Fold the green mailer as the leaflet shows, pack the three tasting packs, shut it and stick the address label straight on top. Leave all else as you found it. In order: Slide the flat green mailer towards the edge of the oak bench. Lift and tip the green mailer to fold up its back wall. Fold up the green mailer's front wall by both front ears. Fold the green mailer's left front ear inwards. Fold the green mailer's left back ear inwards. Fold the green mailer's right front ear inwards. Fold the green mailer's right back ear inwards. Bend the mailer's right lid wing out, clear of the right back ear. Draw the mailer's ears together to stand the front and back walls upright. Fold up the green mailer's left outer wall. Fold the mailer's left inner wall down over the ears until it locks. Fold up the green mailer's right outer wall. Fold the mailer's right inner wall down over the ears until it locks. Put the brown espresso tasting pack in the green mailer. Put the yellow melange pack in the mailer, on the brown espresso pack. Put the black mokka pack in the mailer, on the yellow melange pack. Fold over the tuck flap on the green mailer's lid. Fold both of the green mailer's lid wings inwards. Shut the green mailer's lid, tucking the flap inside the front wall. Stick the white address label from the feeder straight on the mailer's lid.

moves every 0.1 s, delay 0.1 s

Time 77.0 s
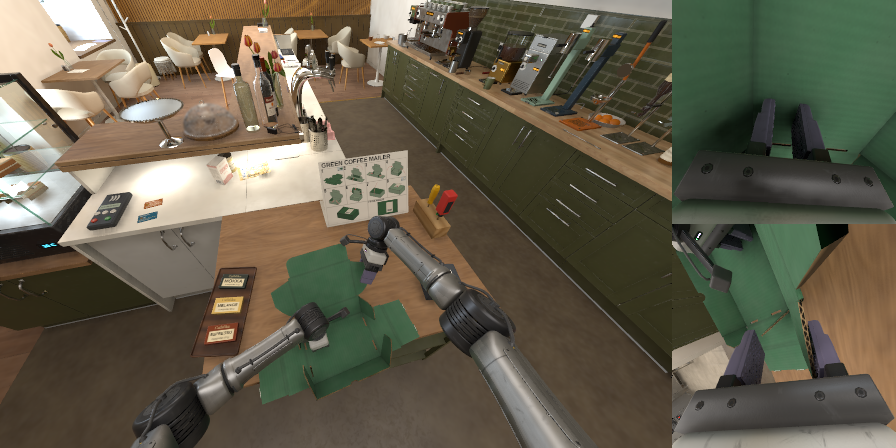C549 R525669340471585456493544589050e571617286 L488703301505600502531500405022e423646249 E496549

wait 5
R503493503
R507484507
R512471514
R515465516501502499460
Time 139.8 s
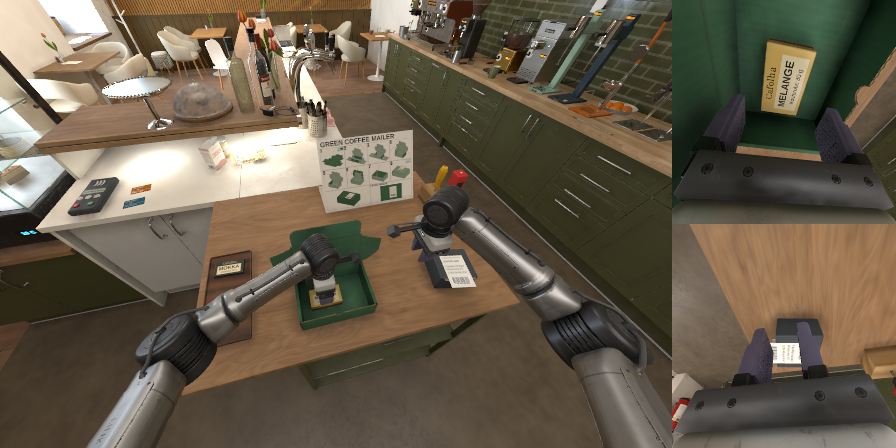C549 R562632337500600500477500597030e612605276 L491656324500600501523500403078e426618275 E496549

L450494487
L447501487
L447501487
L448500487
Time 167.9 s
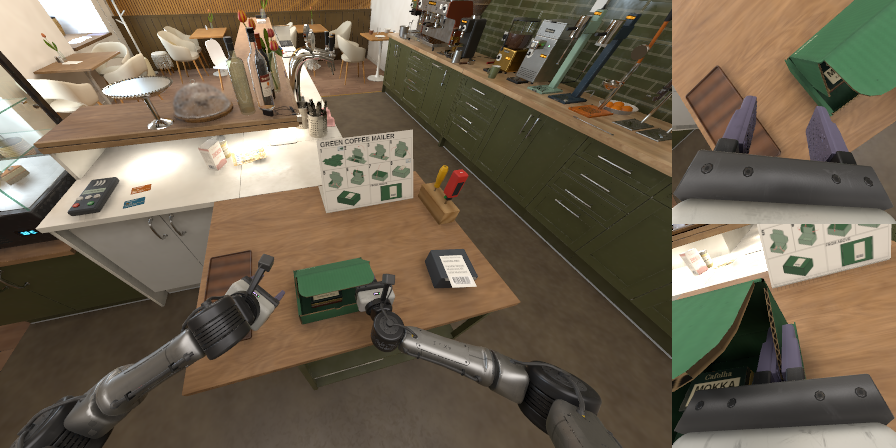C549 R524650335481512598598503518002e607636257 L461629311514572568577534447056e388629244 E496549

L527490508493511513500
L529490508493510513500
L530490509493510514500
L531490509493510514500
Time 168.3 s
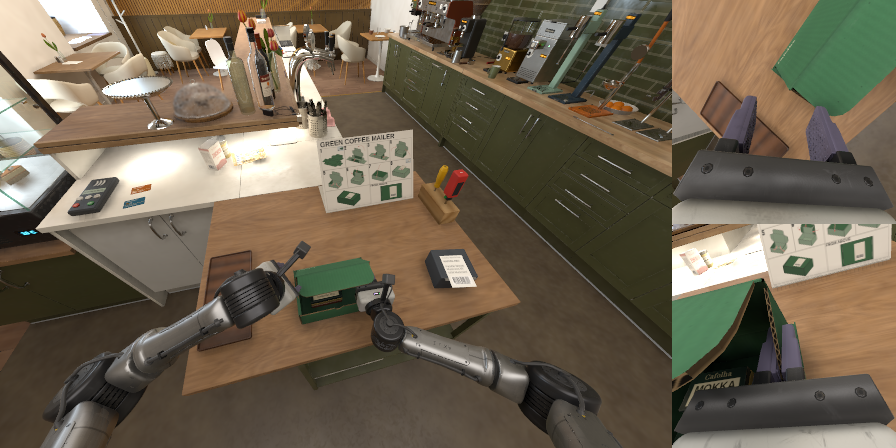C549 R524650335481512598598503518002e607636257 L472625315510581558562541433056e399623259 E496549

L531490509493511513500e532476532
L530490509493511513500e527466532
L529489509494510513500e525459531
L529491508494510513500e526456528
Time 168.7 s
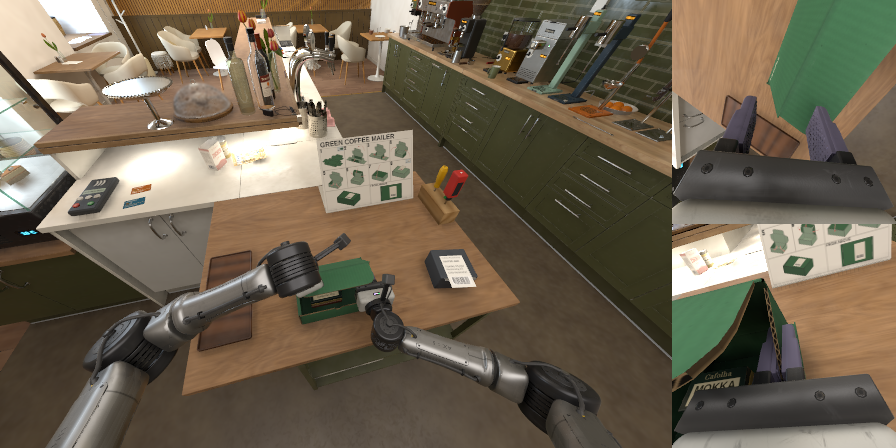C549 R524650335481512598598503518002e607636257 L487621319499588547538544419056e412612274 E496549

L526499507494509511500e524463521
L520509506495507509500e519474514
L511518503497504505500e508488506
L504522501e501501500
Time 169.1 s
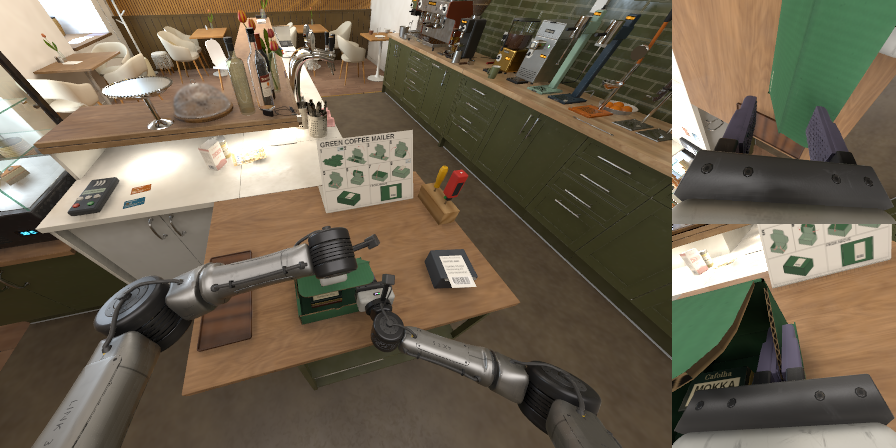C549 R524650335481512597598503519002e607636257 L497622322490591541521542412056e423596284 E496549

L500518499
L500512499
hold
L500502500
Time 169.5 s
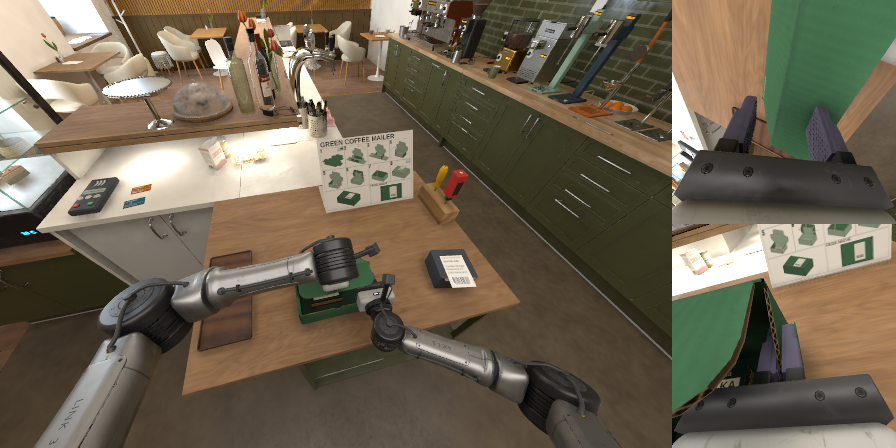C549 R524650335481512598598503518002e607636257 L497628322490591541521542412056e423598283 E496549

hold
hold
R500500500499500500524
hold
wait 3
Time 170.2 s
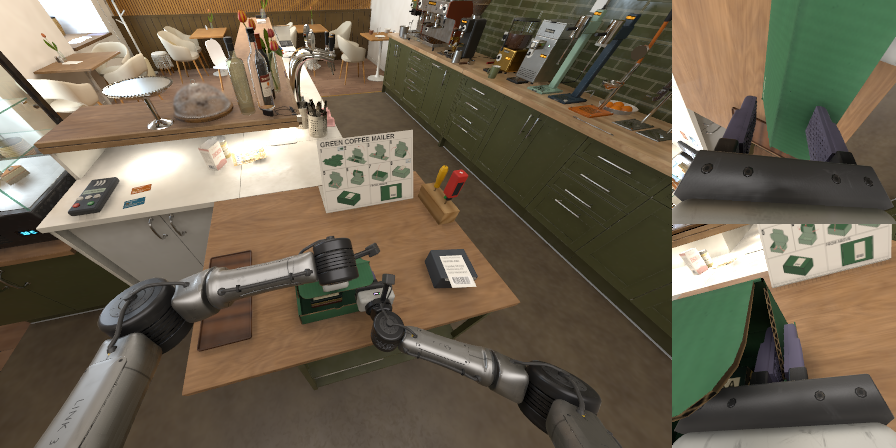C549 R524650335481512597598503518010e607636257 L497629322491591541521542412056e423598283 E496549

hold
R500500498
R502499491
R504498482
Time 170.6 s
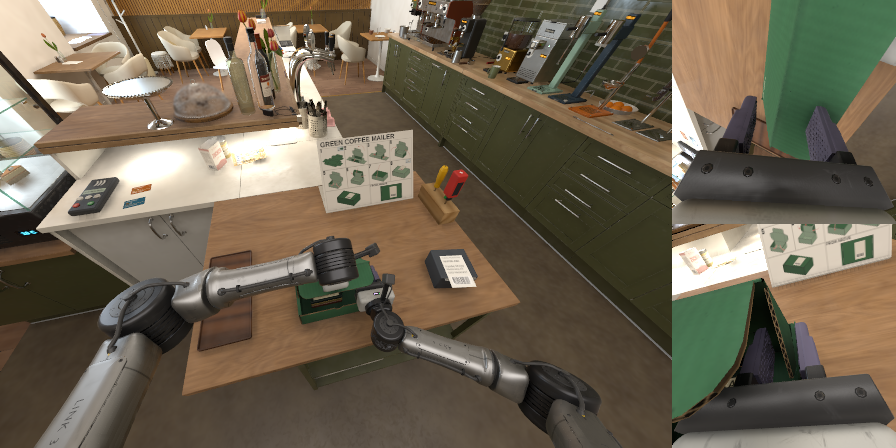C549 R524650335481513597598503518026e607636257 L497629322491591541521542412056e423598283 E496549

R506496468e513501487
R509495459500500499500e518499483
R513494470497497495500
R515494489494493490500
